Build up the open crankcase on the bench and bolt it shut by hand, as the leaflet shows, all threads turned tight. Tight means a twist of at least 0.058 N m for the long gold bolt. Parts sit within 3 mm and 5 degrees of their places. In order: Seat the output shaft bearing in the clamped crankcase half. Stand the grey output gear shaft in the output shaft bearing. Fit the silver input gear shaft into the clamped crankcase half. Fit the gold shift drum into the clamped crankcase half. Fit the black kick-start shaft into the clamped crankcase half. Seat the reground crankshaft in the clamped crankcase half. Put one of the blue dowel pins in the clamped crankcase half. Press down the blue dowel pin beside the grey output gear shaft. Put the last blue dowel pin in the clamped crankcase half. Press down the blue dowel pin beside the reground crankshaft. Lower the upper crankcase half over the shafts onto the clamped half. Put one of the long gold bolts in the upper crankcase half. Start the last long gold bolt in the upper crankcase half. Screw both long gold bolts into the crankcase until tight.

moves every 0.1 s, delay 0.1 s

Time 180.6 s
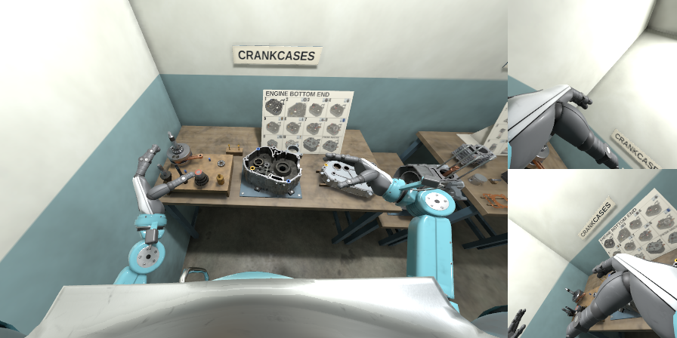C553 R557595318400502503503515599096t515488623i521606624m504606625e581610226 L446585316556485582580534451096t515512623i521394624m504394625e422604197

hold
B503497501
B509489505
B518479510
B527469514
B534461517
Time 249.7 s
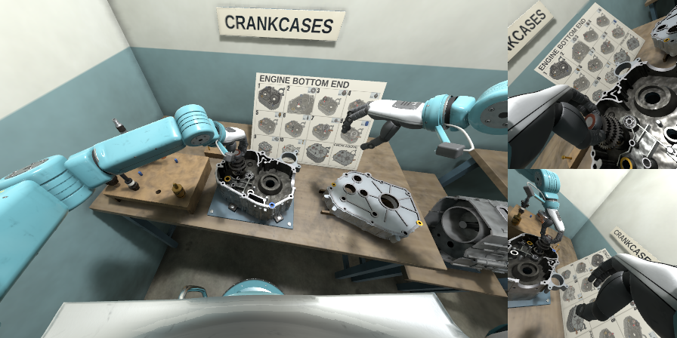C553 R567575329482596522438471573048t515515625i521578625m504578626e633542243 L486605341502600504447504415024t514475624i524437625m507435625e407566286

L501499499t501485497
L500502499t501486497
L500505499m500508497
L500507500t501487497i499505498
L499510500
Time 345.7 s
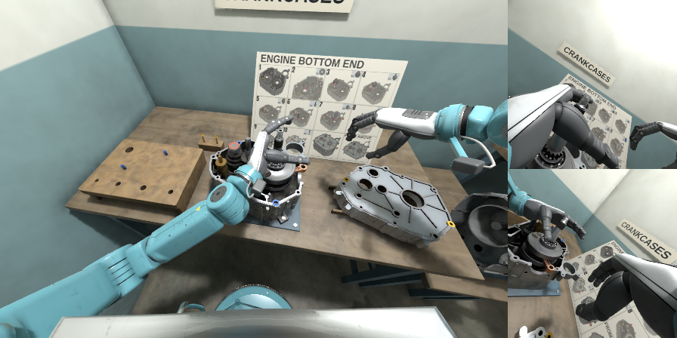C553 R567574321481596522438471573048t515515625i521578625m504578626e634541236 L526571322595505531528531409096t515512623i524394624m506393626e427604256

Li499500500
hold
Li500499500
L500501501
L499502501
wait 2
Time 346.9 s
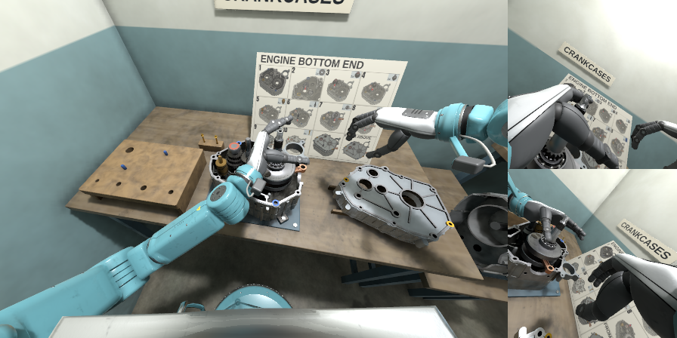C553 R567574321481596522438471573048t515515625i521578625m504578626e634541236 L526571323595505531528531409096t515512623i524394624m506393626e429606253

R500472499501500500500e498490500 L500472499e526485474
R500475500e497491501 L500474501e522482480
R500477501e497491502 L499478501e517481484
R500479501e497491502 L499480501e515481485
R500482501e496491502 L500482500e516481485
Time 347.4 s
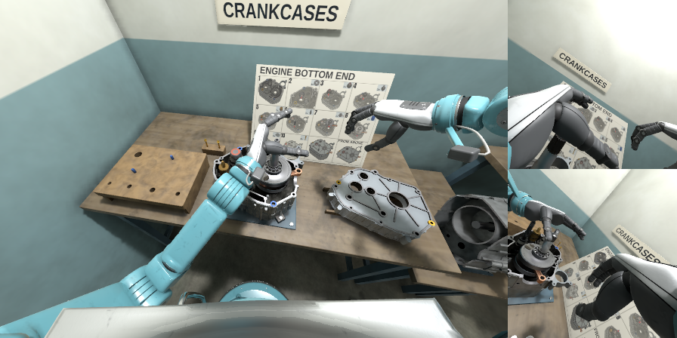C553 R567572326481595523438470573048t515515625i521578625m504578626e633547241 L525570328595505531528531409096t515512623i524394624m506393626e441610245

R500490501499500500500e496493501 L501489500e514482484
Re497498501 L500497501e511490488
hold
L500502501
hold
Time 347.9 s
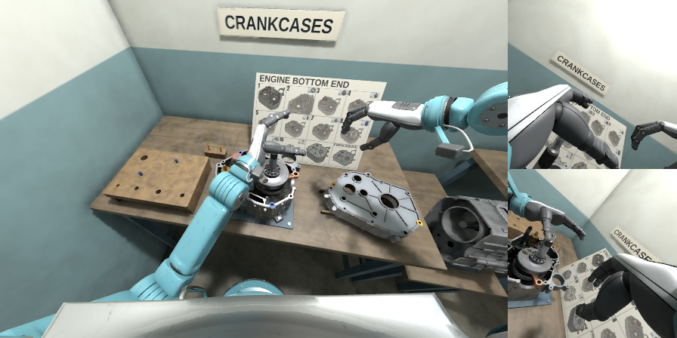C553 R567575329481596522438471573048t515515625i521578625m504578626e631553245 L525573331595505531528531409096t515512623i524394624m506393626e447610242

hold
hold
L500499500
hold
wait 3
Li498500500m500511500
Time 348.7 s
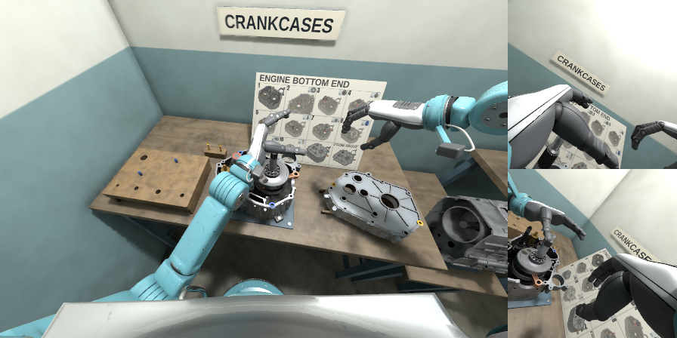C553 R567575329481596522438471573048t515515625i521578625m504578626e631552244 L525572331595505531528531409096t515512623i524394624m506393626e447610242

Li495500500m499533492
Li493501500m499558467
Li494501500m500549452
Lm501527460
Li498500500
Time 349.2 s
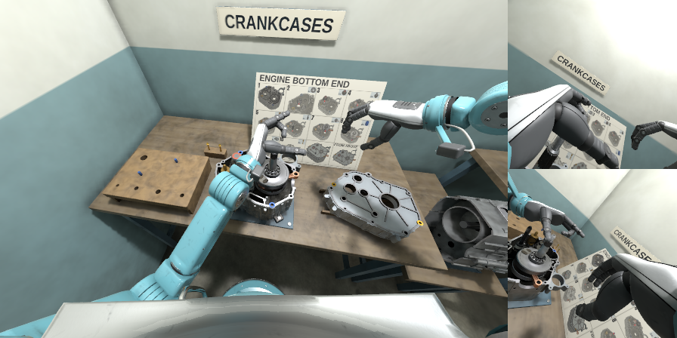C553 R567575329481596522438471573048t515515625i521578625m504578626e631552244 L525572331595505531528531409073t515512623i517394624m505454587e447610242

Lm501501493
Lm500500497
L499498500t500496501i500503501
L495492499t500491502i500509502e493499505
L490485499501500499500t500489501i500511501e486499509
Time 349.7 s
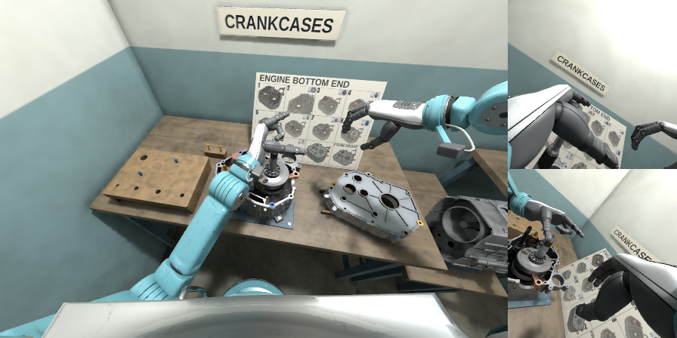C553 R567575329481596522438471573048t515515625i521578625m504578626e631552244 L525572331595505531528531409071t515512623i515395624m506456574e447610242

L485482500506500499500t500488500i500512500
L481483501510501500500t500490496i500511493
L475486502513501504500t500490490i500512486
L469489503514501508500t500488483i500511483
L467492503513500512500t501491486i501510489
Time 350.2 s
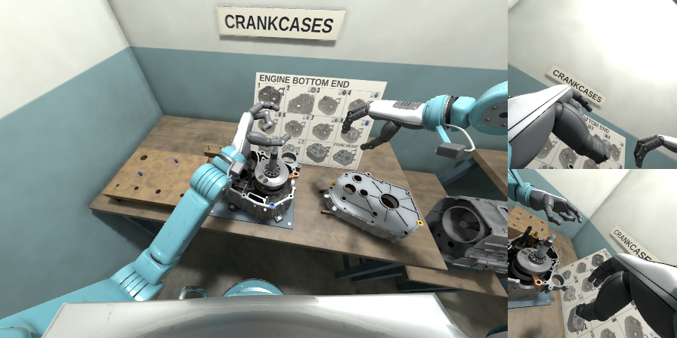C553 R567575329481596522438471573048t515515625i521578625m504578626e631552244 L515563331595503531526545415039t516492619i516418616m506456574e436609248

L469495503512499515500t500489491i501510495
L470497503510498516500t501489496i501510499
L470499503507498517500t501490499i501505500
L471501502505498518500t501491500i500505500
L471503502504498518500t500499500i500501499
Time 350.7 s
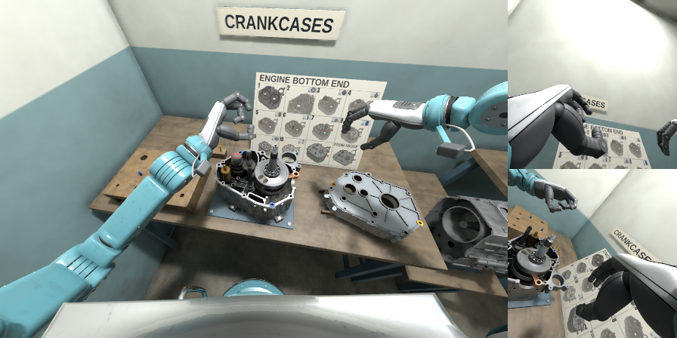C553 R567575329481596522438471573048t515515625i521578625m504578626e631552244 L498562333590524535512565425017t517475607i517431608m506456574e410600255

L471503502503497518500t500496498i502510496m500500498
L471504502502497518500t500503500i500503500m501500500
L471505502501497519500t501498500m500500501
L471506503500497519500t501494498i501505499m500500501
L470507503500497519500t500501500i500499501
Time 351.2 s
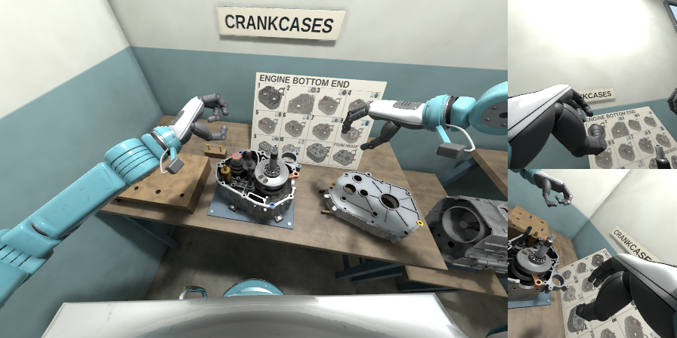C553 R567575329481596522438471573048t515515625i521578625m504578626e631552244 L482566334576551541493569428011t517473606i518436607m506457574e389584257

L469508502501497518500t500500501
L468509502501497518500t500501501
L467510502501497519500
L466511502500497519500
L465513502500497518500
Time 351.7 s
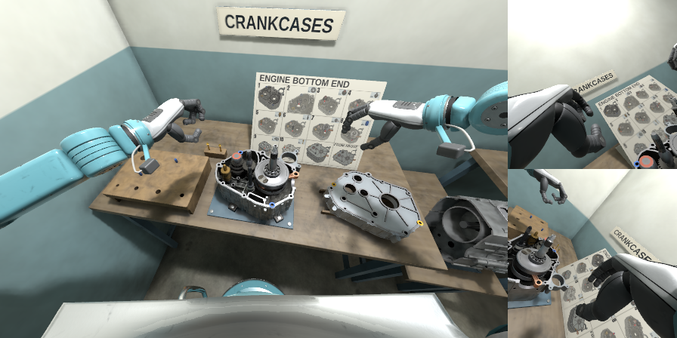C553 R567575329481596522438471573048t515515625i521578625m504578626e631552244 L464571336552572546474565428010t518471606i518436608m506457574e376566254

L464514502500497518500
L462515503500497519500
L460517503498497519500
L457519503497497518500
L455521503496497518500
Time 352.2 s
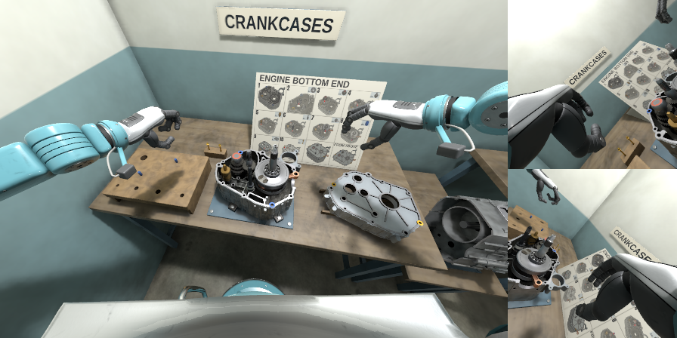C553 R567575329481596522438471573048t515515625i521578625m504578626e631552244 L443580337522585547458552426010t518470606i518435608m506457574e369553248

L453523503494498517500
L453525503492499515500
L453526503491499513500
L453527503491499510500
L454529503491500508500
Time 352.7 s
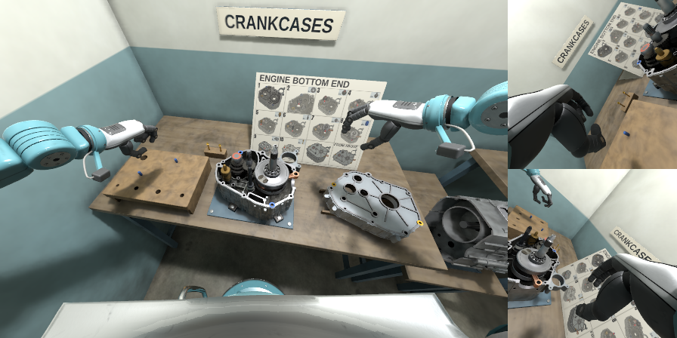C553 R567575329481596522438471573048t515515625i521578625m504578626e631552244 L417593338497593536449530419010t518470606i518435608m506457574e366547242

L455532503490500505500
L459535503490500502500
L465538502491500500500
L473536501493500499500
L484528501
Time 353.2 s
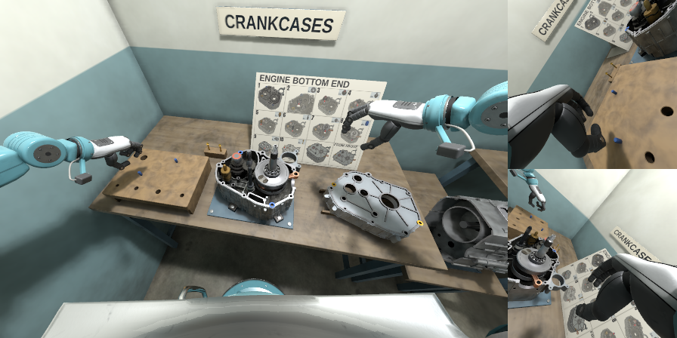C553 R567575329481596522438471573048t515515625i521578625m504578626e631552244 L395612339492598520447513416010t518470606i518435608m506457574e367549243

L493518501499500500500
L499509500
L500504500
hold
hold
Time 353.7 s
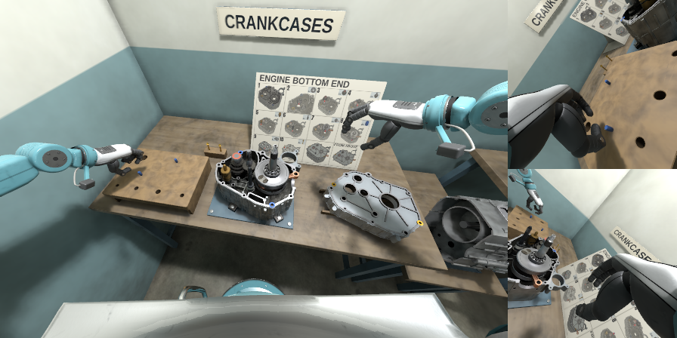C553 R567575329481596522438471573048t515515625i521578625m504578626e631552244 L393618339493598518447512416010t518470606i518435608m506457574e368552245

hold
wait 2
L499502501497500499500
L499505502494500497500
L499508503491500496500
L500511504490500496500e507505517
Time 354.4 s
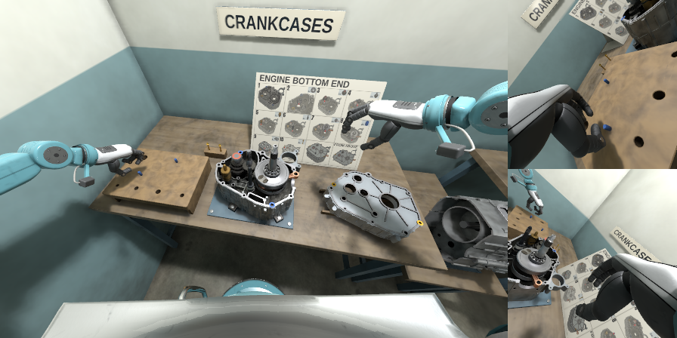C553 R567575329481596522438471573048t515515625i521578625m504578626e631552244 L392620340495599512448508415010t518470606i518435608m506457574e368553246

L500514503491500496500
L500517502493500497500
L500518501
L500514501
L500508500
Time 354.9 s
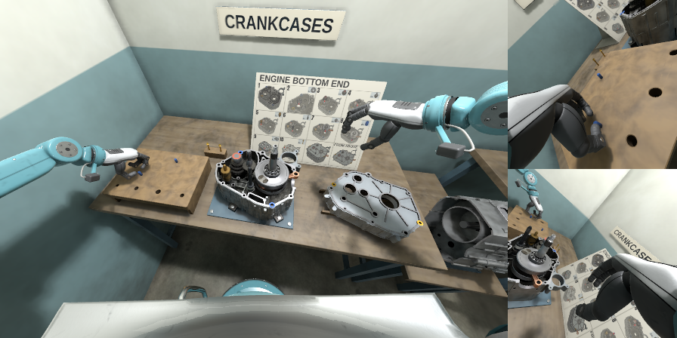C553 R567575329481596522438471573048t515515625i521578625m504578626e631552244 L393628340501600500448500415010t518470606i518435608m506457574e372557253

L500504500
hold
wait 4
Lt500495500i500505500
hold
Li501505500
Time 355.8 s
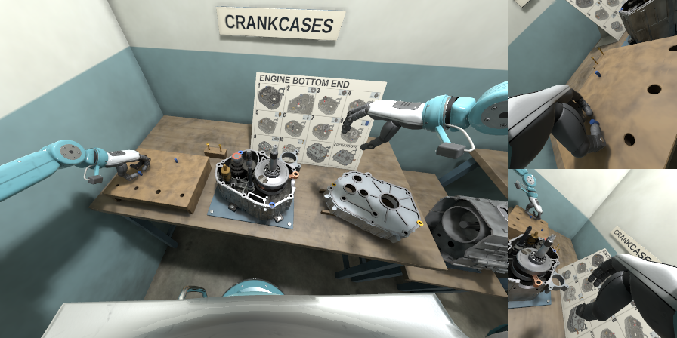C553 R567575329481596522438471573048t515515625i521578625m504578626e631552244 L393630340500600500448500415009t518470606i518436608m506457574e372558254

Li501506500
Lt500499500i501505500
Lt500499500i500506499
Lt500501500i500501499
Lt500499499i500502498m500500498
